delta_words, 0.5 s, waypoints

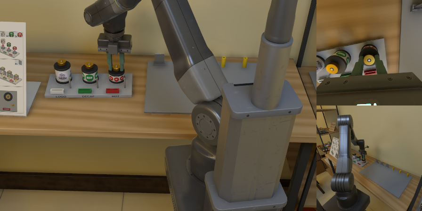R -137 908 1357, 0 100 0, 100 0 -9, 29. Base. Camera 975, 1 62 78, 100 -1 0

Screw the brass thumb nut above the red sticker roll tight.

R right 1 away 3 tipaway 1 cw 69 close 29 B500500500
